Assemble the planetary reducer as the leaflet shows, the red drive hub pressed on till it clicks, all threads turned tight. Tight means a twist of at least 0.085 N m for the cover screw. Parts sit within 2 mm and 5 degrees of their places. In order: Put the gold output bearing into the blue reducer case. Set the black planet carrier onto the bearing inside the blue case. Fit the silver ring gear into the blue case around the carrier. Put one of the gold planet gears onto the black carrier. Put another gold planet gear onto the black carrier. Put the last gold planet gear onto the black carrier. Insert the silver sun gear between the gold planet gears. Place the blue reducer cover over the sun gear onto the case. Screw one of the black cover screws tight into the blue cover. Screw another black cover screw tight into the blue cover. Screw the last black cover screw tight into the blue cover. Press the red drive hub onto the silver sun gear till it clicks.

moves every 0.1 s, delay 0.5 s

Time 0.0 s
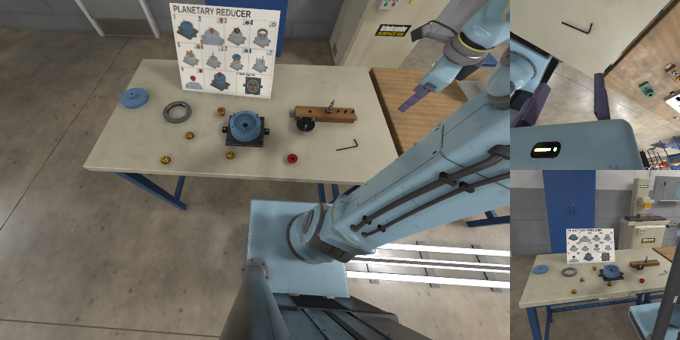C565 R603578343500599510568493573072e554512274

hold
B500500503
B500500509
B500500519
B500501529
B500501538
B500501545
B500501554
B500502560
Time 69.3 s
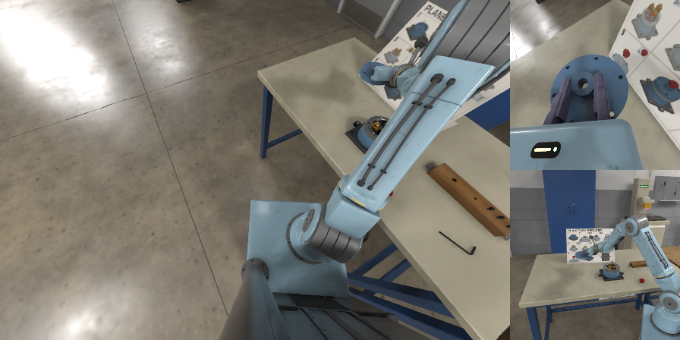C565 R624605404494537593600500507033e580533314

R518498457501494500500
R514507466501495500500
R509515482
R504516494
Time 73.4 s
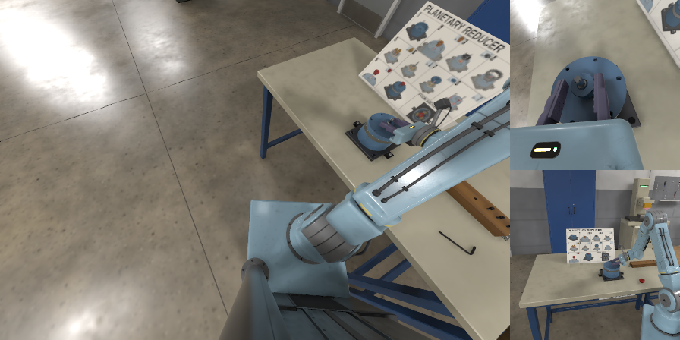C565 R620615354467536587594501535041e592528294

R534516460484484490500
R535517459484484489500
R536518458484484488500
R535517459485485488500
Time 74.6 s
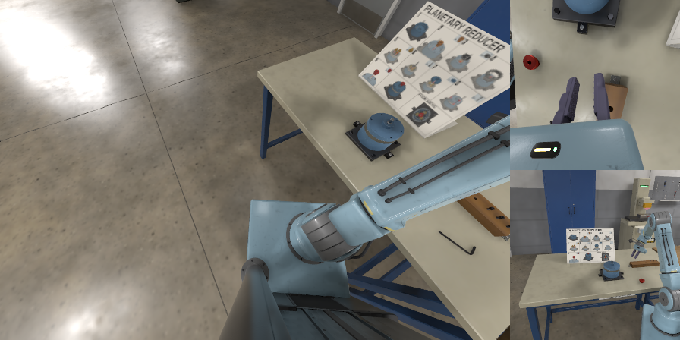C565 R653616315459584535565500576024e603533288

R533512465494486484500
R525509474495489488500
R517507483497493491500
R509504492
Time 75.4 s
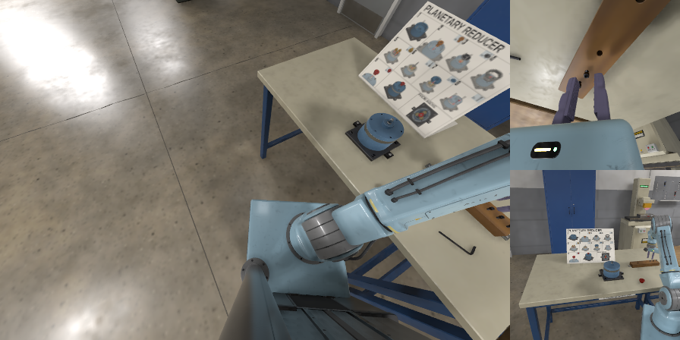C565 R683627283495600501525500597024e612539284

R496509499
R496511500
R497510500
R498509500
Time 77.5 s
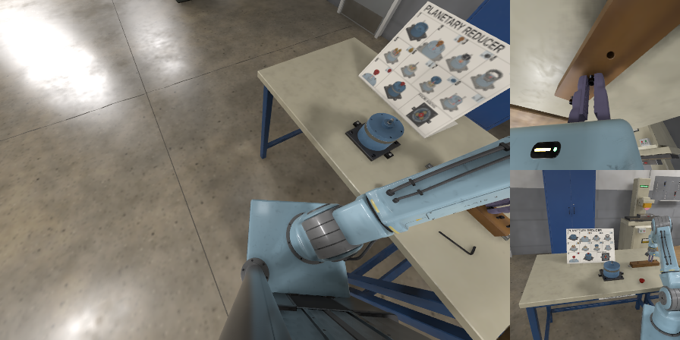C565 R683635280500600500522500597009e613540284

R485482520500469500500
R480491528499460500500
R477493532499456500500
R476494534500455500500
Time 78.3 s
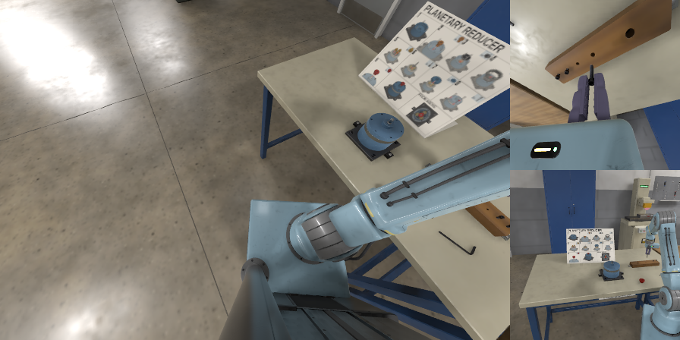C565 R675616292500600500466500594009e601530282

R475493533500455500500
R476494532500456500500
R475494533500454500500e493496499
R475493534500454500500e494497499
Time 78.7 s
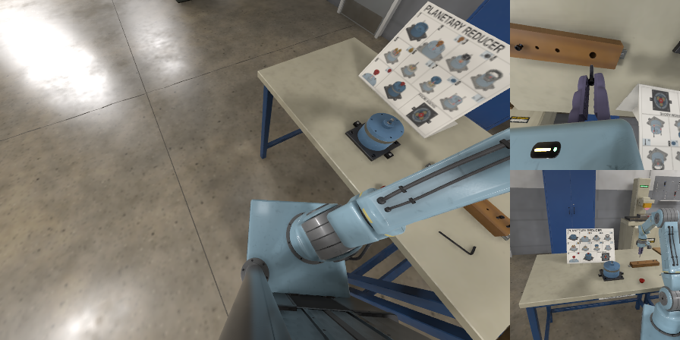C565 R664613307500600500414500551009e594526282

R476493533500456500500
R476493534501455500500
R476493533501455500500
R476493532500455500500
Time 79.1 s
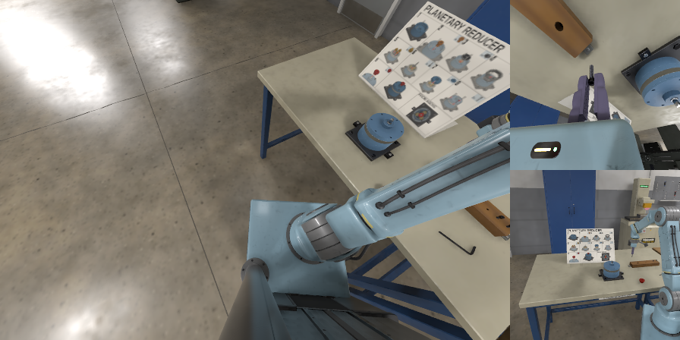C565 R654610320500600500400500493009e591524282

R475493533500454500500
R477494532500455500500
R479495529500457500500
R482502525500465500500
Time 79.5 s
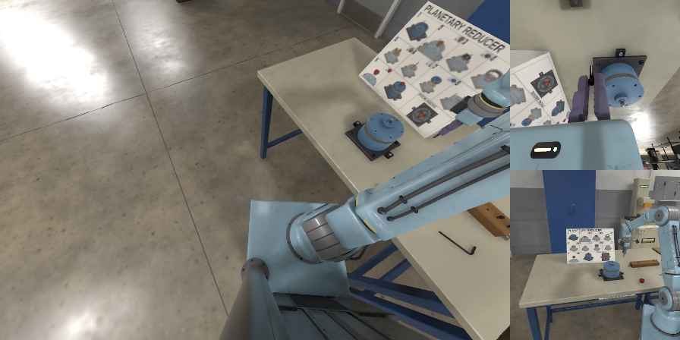C565 R644607334500600500427500431009e589523283

R486509519500475500500
R492514511500487500500
R496516505
R499511501
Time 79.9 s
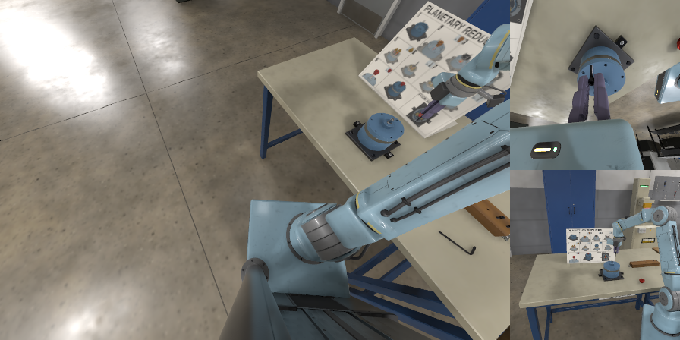C565 R632604350500600500496500400009e588524287

R500503500500500500500
hold
R500500500
hold
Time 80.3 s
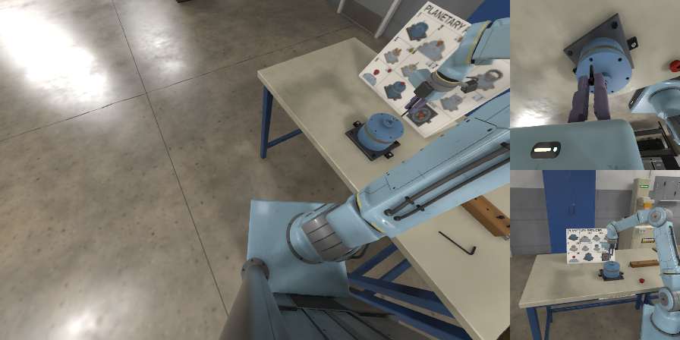C565 R628610356500600499520499402009e590526290

hold
R501504500
R501507501
R500509501
R500509501
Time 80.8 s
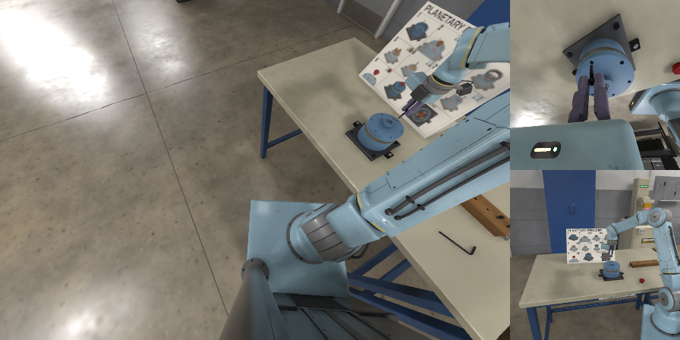C565 R628611356500600499520499402009e591526291

R500510500
R500513500
R500515500
R500514500
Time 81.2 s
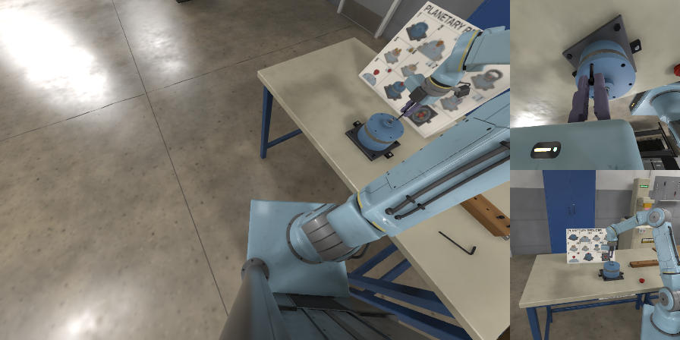C565 R628613356500600499520499402009e591527291

R500508500
R500503500
hold
hold
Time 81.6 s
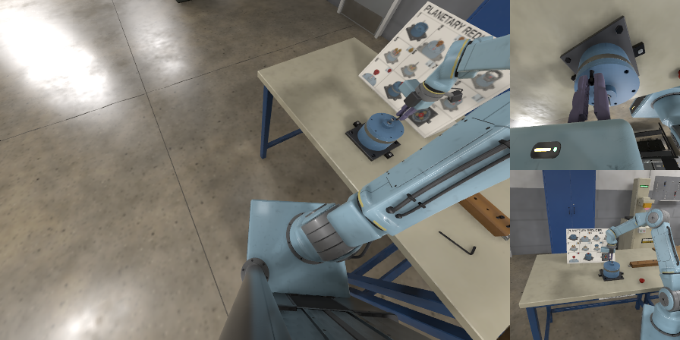C565 R628618356500600499520499402009e593528292

R500502500500512500500
R499502500500526500500
R499502500500540500500
R498502500500550501500
R498502501500554501500
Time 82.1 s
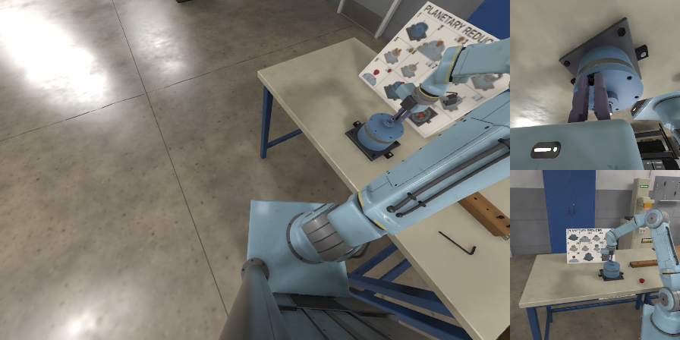C565 R628620356500600500520500402009e594529293

R499502501500556500500
R499502501499556500500
R499502501499555501500
R500502502500556501500
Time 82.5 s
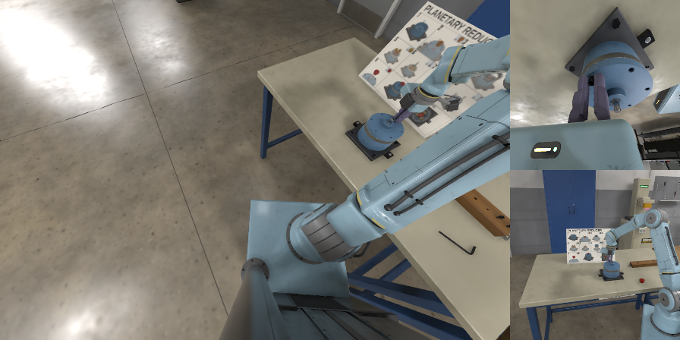C565 R628620356500600500484500401009e592528295

R500502502500556500500
R500502502499556500500
R501503502499555501500
R501503502500556501500
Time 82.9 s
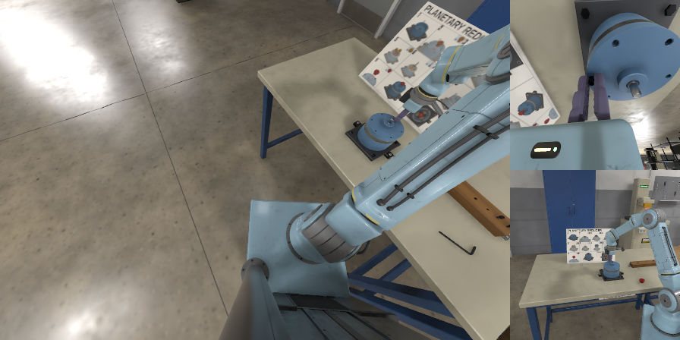C565 R627620357500600500411500454009e585527300

R501503501500556501500
R502503501500557501500
R502503501500557501500e494503510
R502503500500559501500
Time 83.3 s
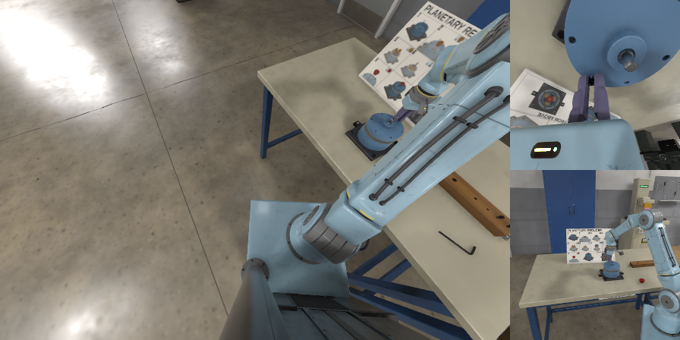C565 R627620357500600500403500525009e582527303

R502503500501559501500
R502503499501558501500
R502504499501559501500
R501504499500559501500
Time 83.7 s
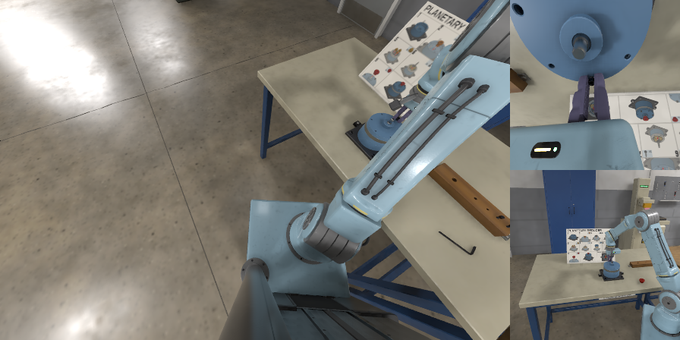C565 R628620358501600500464500593009e576528309

R501504499500559501500
R501504498501559501500
R500504498501558501500
R500505498500558500500
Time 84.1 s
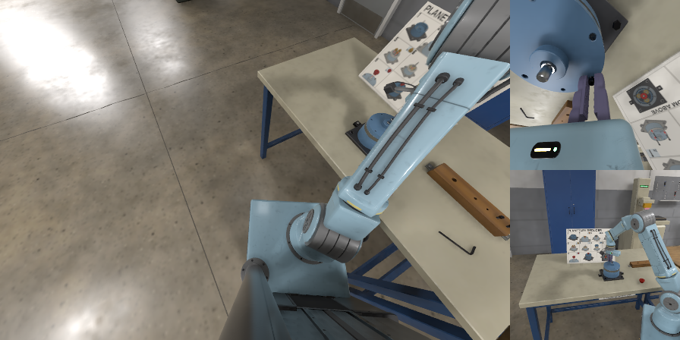C565 R629620358501600500539500592009e573529312

R500505498499559501500
R499505499500554501500
R499505499500542500500
R500505500500527500500
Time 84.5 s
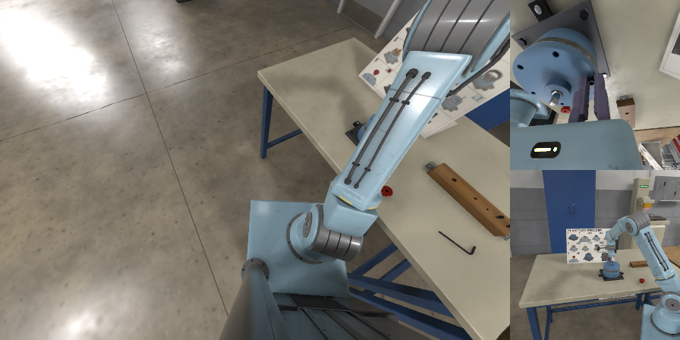C565 R629620357500600500598500518008e566532320

R500505500500513500500
R501504499500504500512
R503503498
R504502497500495500500
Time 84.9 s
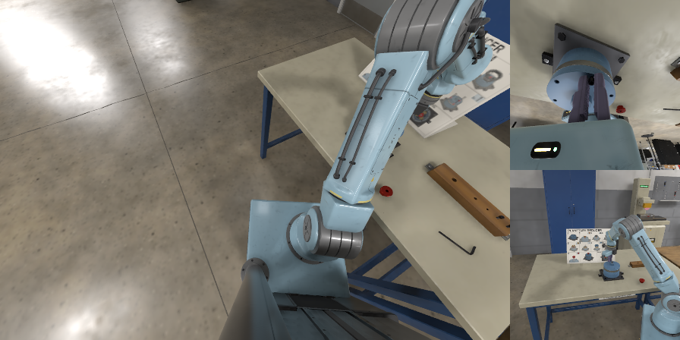C565 R629620356500600500585499447008e561535325

R505501498500483500500
R504501501500468500500
R503501503500454500500
R501501505501445500500
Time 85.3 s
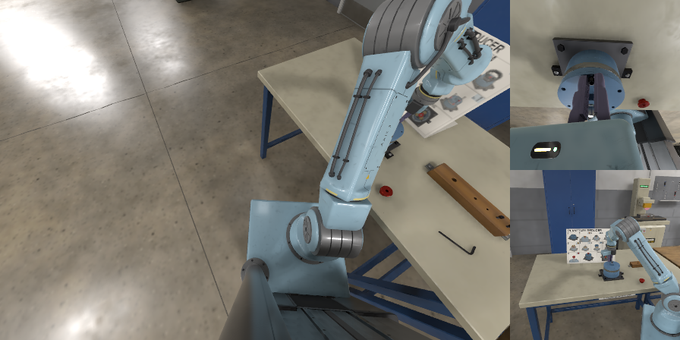C565 R629620356501600500569499428011e559537328

R501500506501442499500
R500500506500443499500
R498500505500442500500
R498500504500442500500
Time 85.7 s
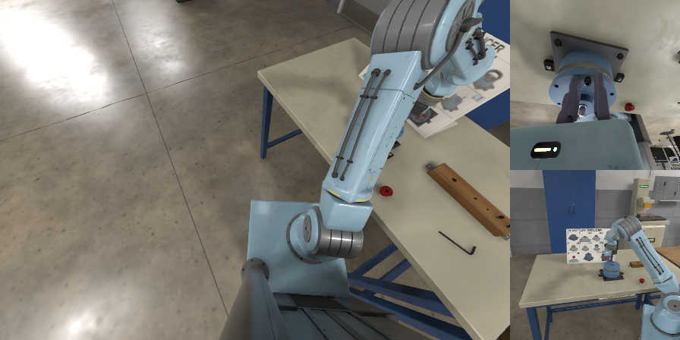C565 R630620356500600499589499455021e563535324

R497499503501443499500
R496499503501442499500
R495499502500442500500
R495499501500442500500
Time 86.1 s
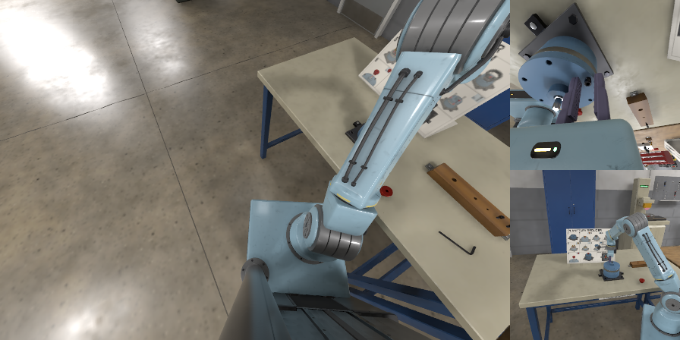C565 R630620358501600500596499529021e568532319

R495499499500443499500
R496500498500442499500
R496500498500443499500
R496500497500444499500
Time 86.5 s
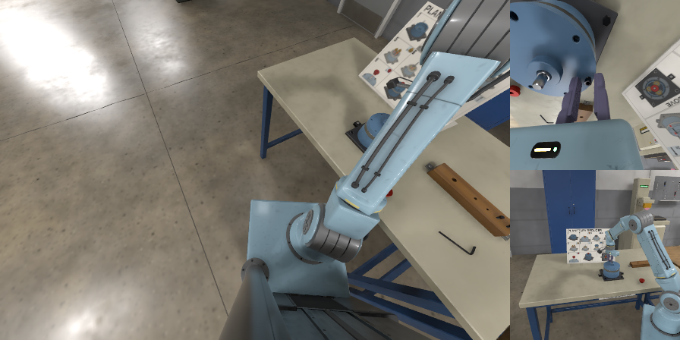C565 R629620359500600501538499592021e573530313

R497499496500444500500
R498500496500445500500
R499500495500445499500
R499499495500444499500
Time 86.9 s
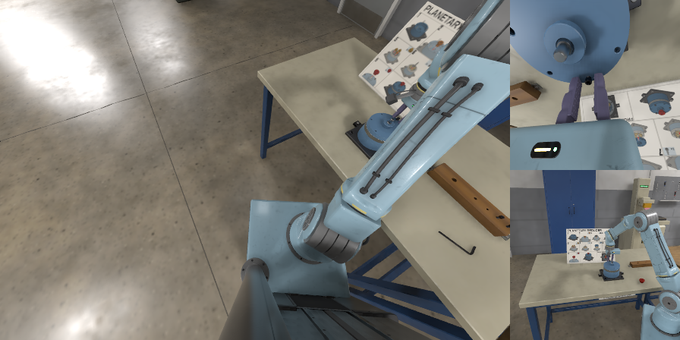C565 R627620359500600500454500589021e577528308

R502499495500446500500
R503500496500446500500
R503500496500446500500e514501488
R503500497500447500500
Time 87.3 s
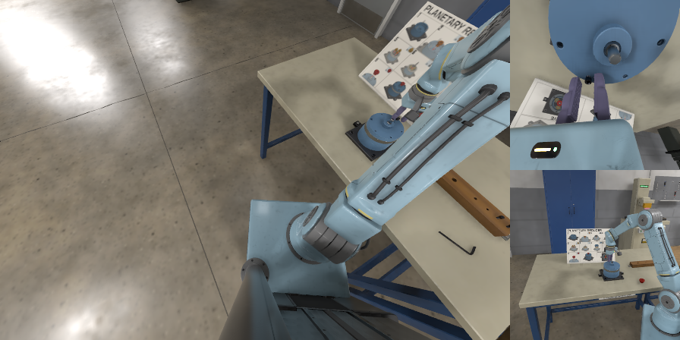C565 R626620358499600500403499524021e581527303

R504500497500447500500
R504501499500446500500
R504502501500453500500
R503502504500464500479
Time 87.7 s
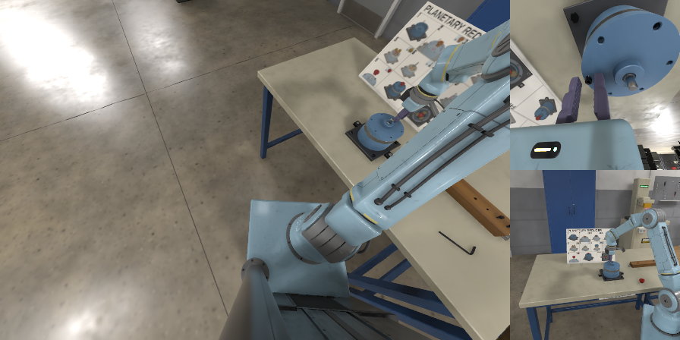C565 R626620356500600499417499444021e585527298

R501501504501478500500
R500501502500492500500
hold
hold
